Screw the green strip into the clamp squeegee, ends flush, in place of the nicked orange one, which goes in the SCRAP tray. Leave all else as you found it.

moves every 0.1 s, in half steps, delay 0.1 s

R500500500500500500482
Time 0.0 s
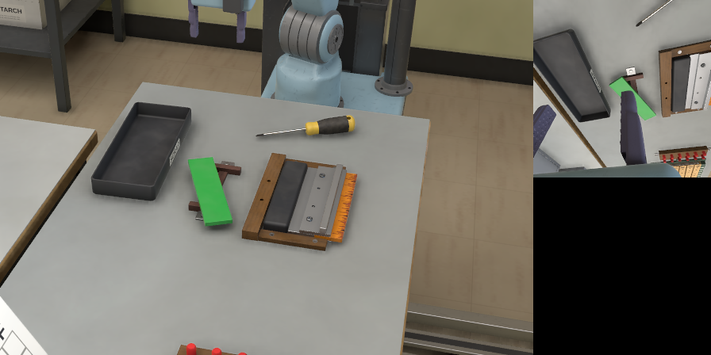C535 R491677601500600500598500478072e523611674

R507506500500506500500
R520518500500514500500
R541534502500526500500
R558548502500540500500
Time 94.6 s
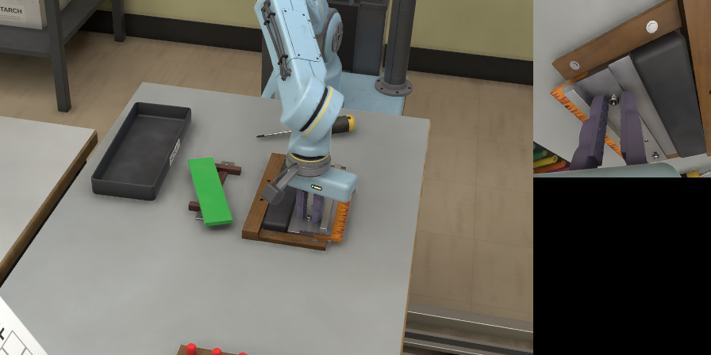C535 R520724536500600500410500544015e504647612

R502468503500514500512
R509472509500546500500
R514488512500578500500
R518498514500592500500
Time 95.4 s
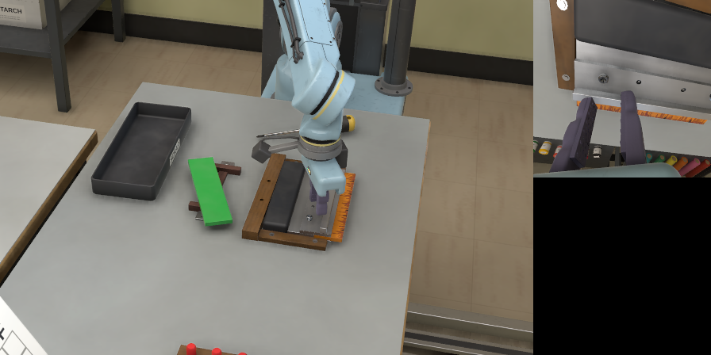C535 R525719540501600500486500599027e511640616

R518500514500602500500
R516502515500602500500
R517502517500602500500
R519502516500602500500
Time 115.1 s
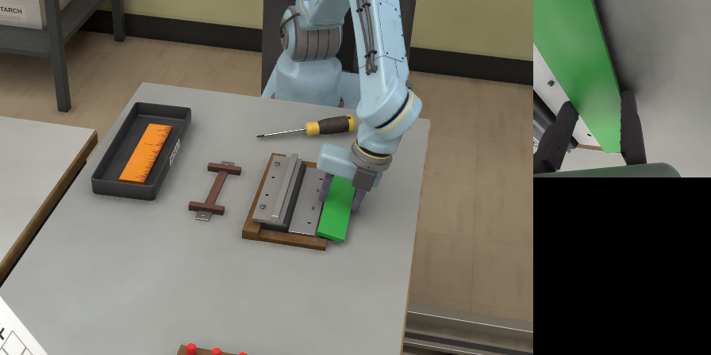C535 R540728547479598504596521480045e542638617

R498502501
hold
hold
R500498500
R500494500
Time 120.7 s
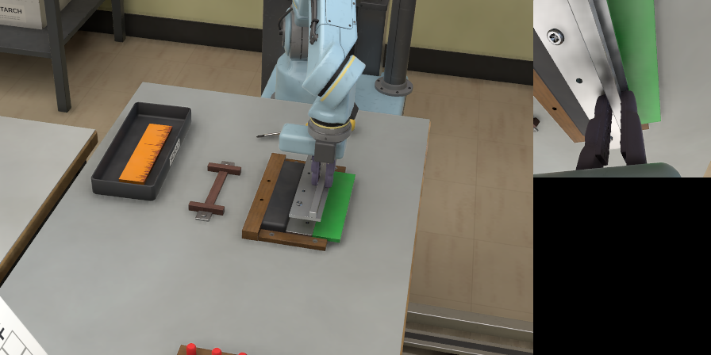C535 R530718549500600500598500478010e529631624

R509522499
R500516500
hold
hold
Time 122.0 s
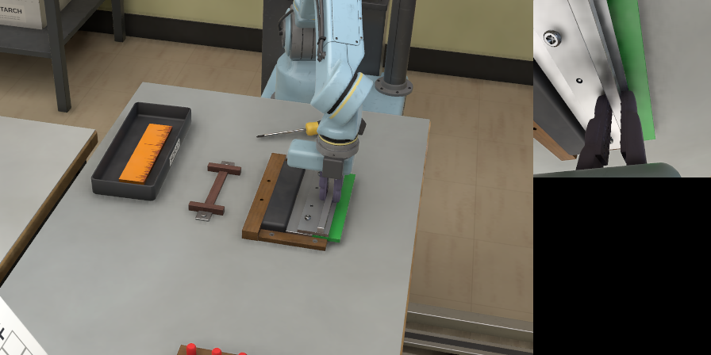C535 R532725549500600500597500477012e530634621

hold
hold
hold
R504498499
R506492498
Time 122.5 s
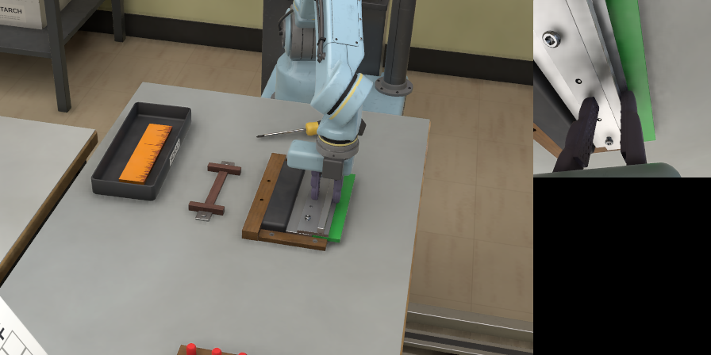C535 R532725549500600500597500477024e530634621

R504474499500498500500
R502460499500490500490
R495466494500458500500
R486484488500422500500
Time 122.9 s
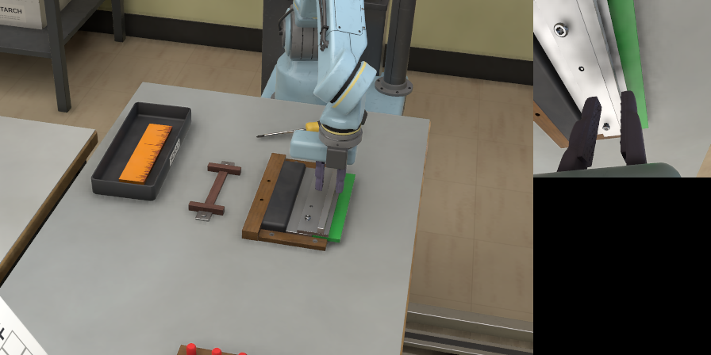C535 R533719548500600500599500484017e530633622

R481494484500402500500
R483496483500396500500
R483500483500396500500
R481500484500396500500
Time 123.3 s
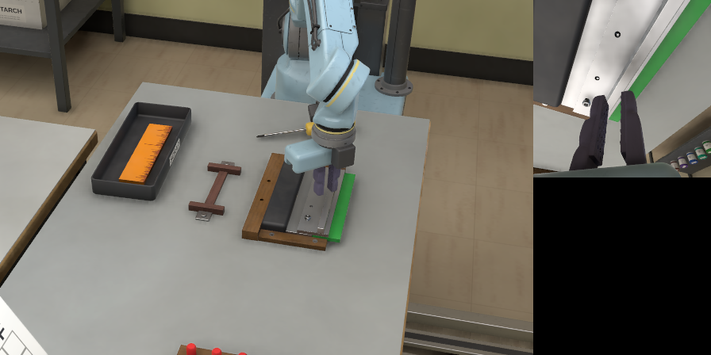C535 R530717545500600500584500554014e524634621

R484500485500396500500
R484500485500398500500
R483500483498396501500
R483502483500396500500
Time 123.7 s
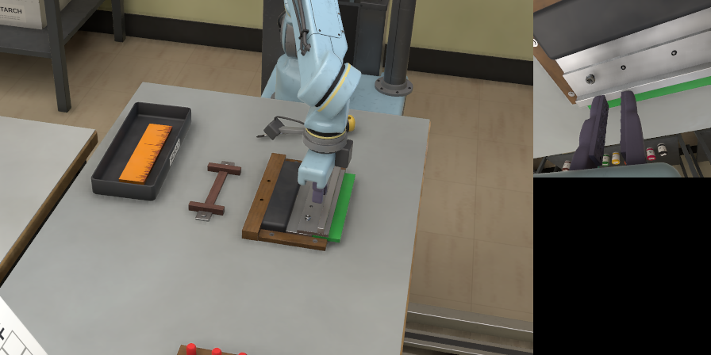C535 R526717541500600500522500598014e517637618

R484500485500398500500
R484500485500402500500
R484500485500402500500
R484506485500402500500
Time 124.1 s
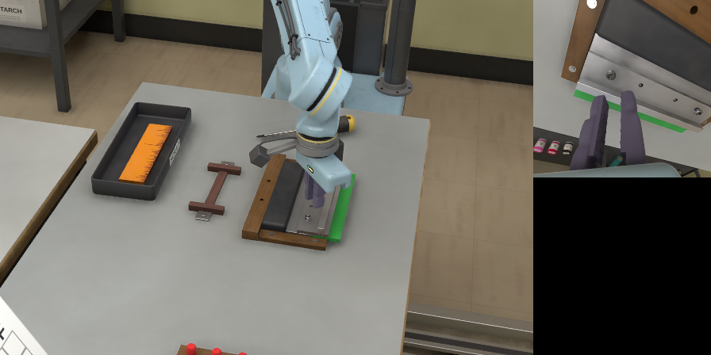C535 R522717538500600500447500585014e510641615

R486512488500416500500
R492522493500446500500
R496526495502472499500
hold
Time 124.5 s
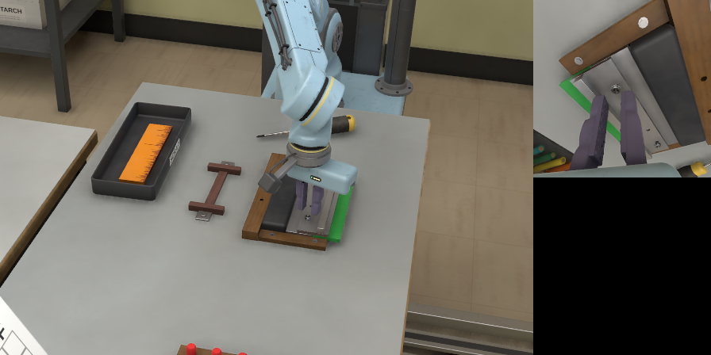C535 R520721535500600500411500545014e505646612

hold
hold
R500500500
hold
R500508500
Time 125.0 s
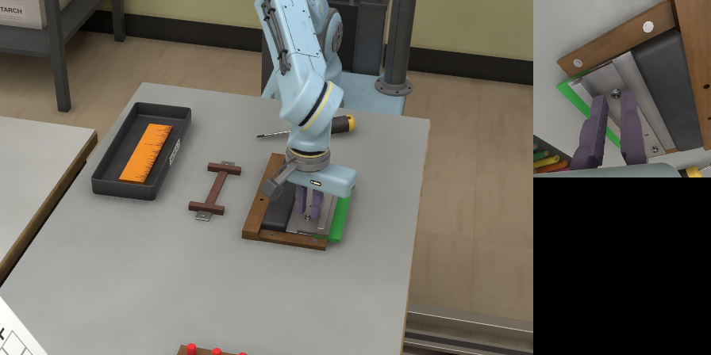C535 R520722535500600500411500545014e505646612

R500516500
R500514500
R503506500500500500494
hold
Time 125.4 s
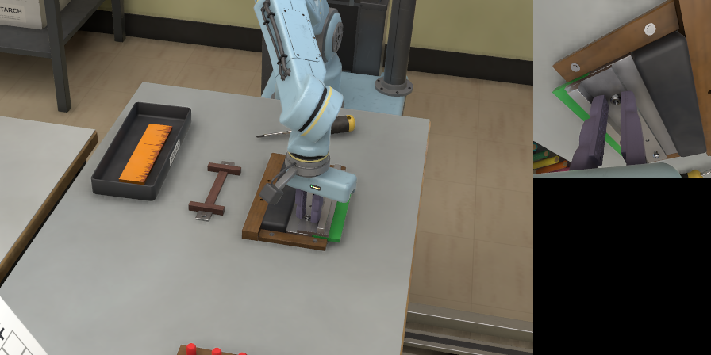C535 R520724535500600500411500545014e504647612

hold
hold
R500500500500502500500
R500500500498534501500
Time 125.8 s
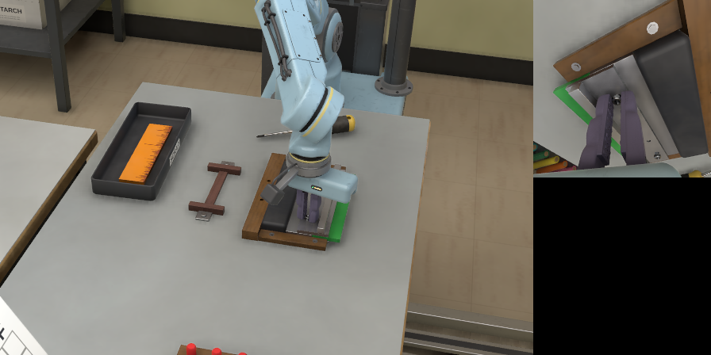C535 R520724535500600500411500545009e504647611

R501502502498576501500
R504502502500600500500
R504502502500606500500
R504502502500606500500
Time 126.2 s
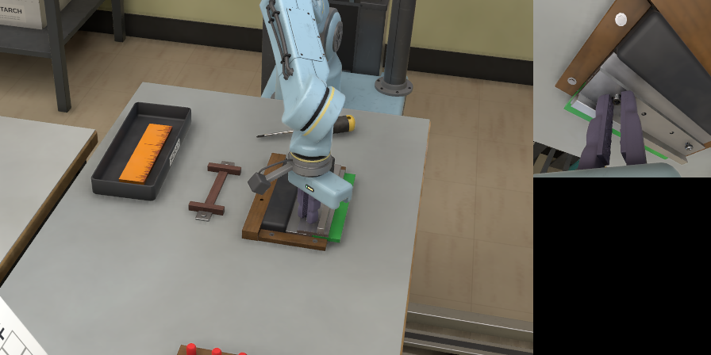C535 R521724536500600500441500581009e508645612

R506502501500606500500
R504502499500610500500
R504502499500610500500
R504502499500608500500
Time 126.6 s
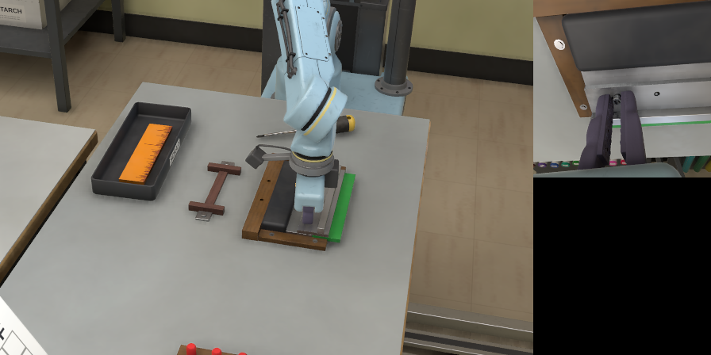C535 R522724536500600500519500598009e514643612

R503502498500608500500
R503502498500610500500
R502502496501610502500
R502502496501608502500
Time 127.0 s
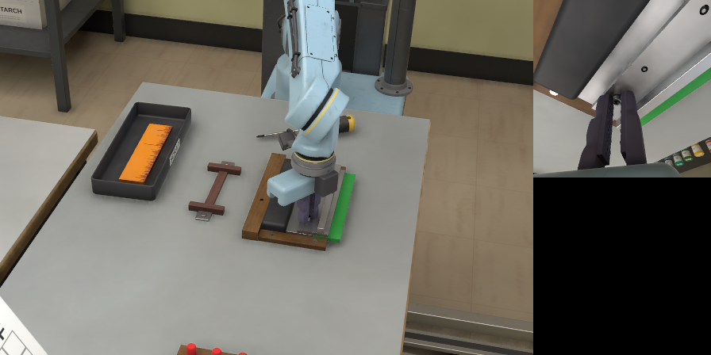C535 R522724535500600500585500553009e520643612

R502502496500612500500
R500502497500612500500
R499502496500614500500
R498502497500614500500
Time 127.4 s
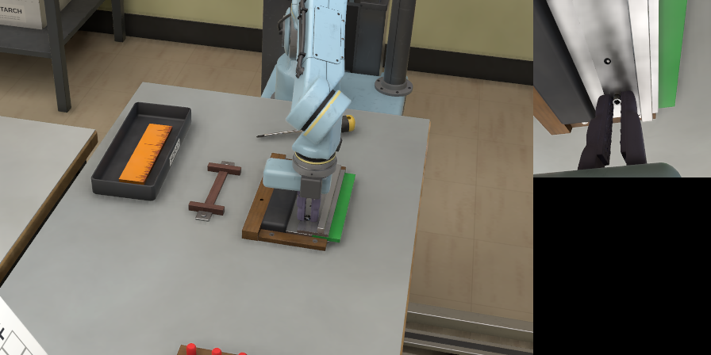C535 R522724535500600500596500472009e527643611

R498502497502614499500
R498502497502614499500
R496502498500614500500
R497502500500616500500
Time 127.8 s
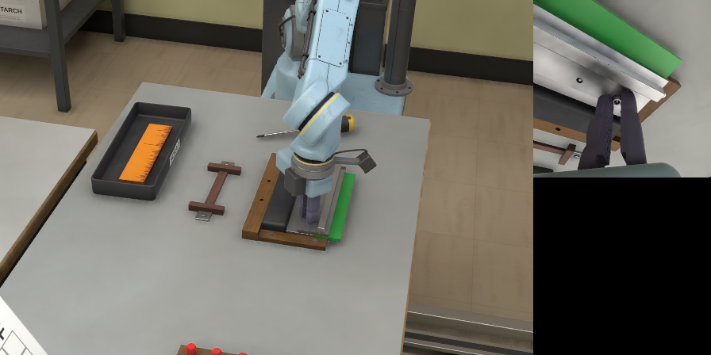C535 R522724534500600500542500409009e534645609

R497502500500614500500
R496502501500614500500
R497502502500616500500
R497502502500614500500
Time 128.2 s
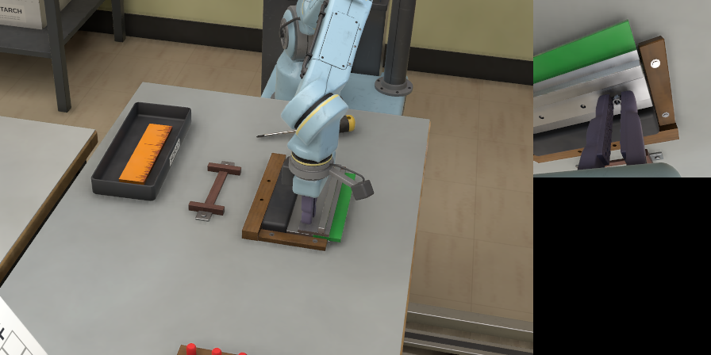C535 R521724534500600500457500410009e541647609

R498502504500614500500
R498502504500616500500
R499502506500616500500
R501502504500616500500
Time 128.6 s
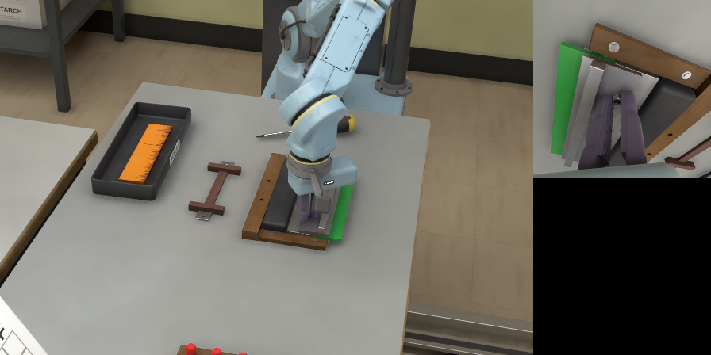C535 R520724535500600500404500474009e549650608

R501502504498614501500
R501502504498606501505
R501502502500568500500
hold
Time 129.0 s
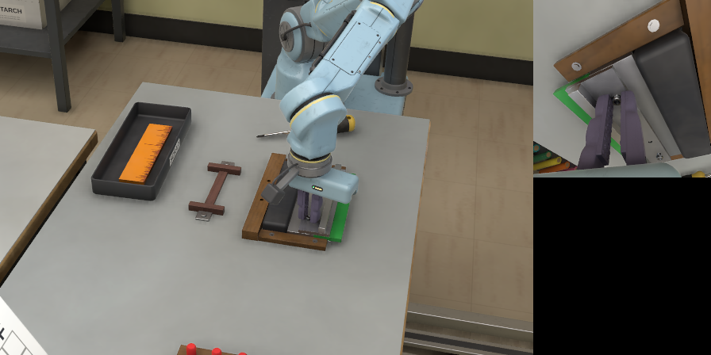C535 R520724536499600499416500554013e557655606

R500500500500502500500
hold
R497500502
R495500504
hold
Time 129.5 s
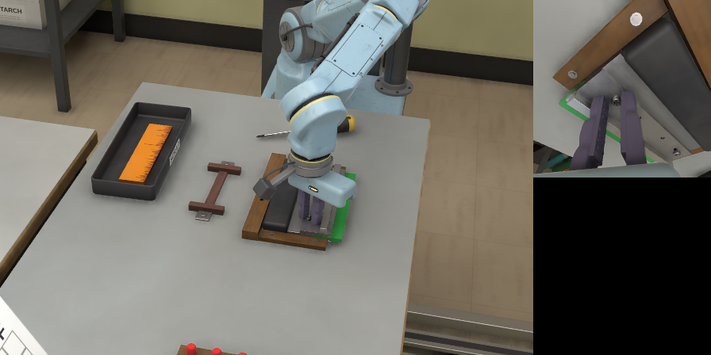C535 R520724536500600499423500563014e558656606

hold
hold
R500500497500452500500
R498500494500404500500
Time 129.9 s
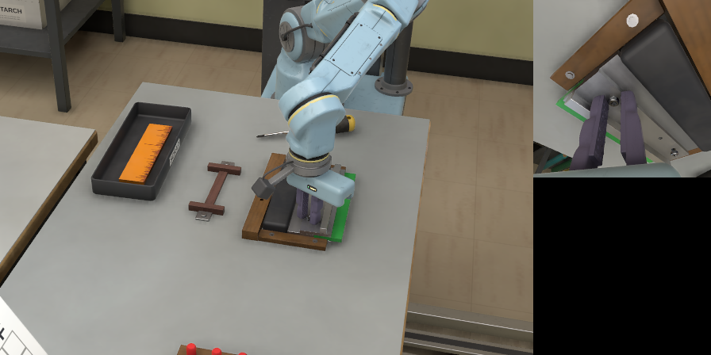C535 R520724536499600500420500560014e558655606

R498498494500386500500
R500498493500384500500
R501498492500384500500
R502500493500388500500
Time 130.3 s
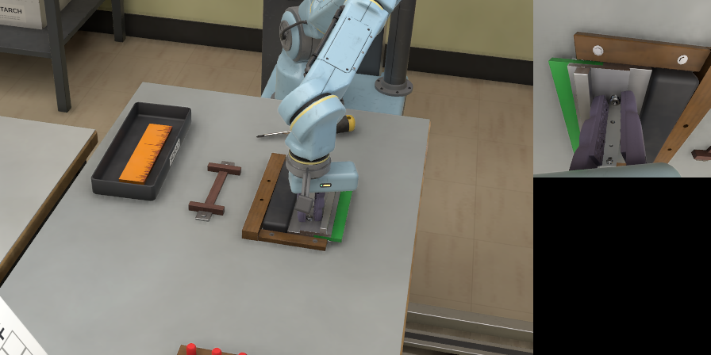C535 R520724534500600500402500479014e550650607

R505500494500386500500
R505500494500384500500
R505498496500386500500
R506500498500386500500
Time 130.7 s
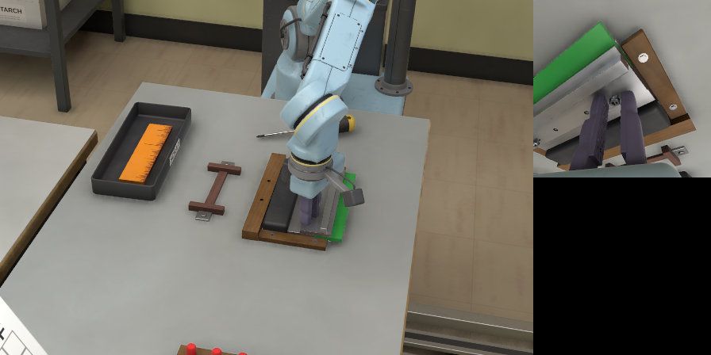C535 R521724533500600500453500412014e542647608

R507500500500386500500
R507500500500386500500
R507500502500386500500
R506500505500388500500
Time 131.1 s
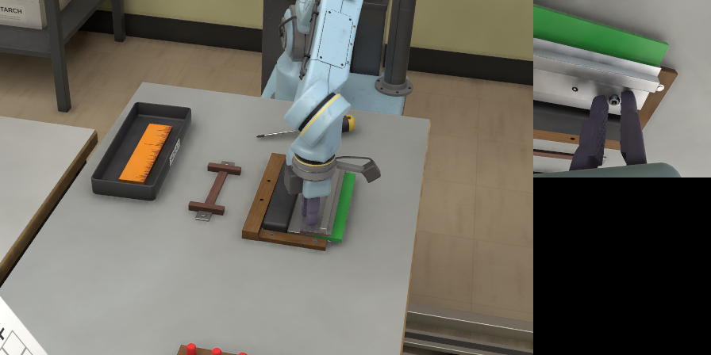C535 R522724533500600500536500407014e535645609

R505500506500384500500
R504500505500386500500
R502500506500386500500
R502500506498386501500
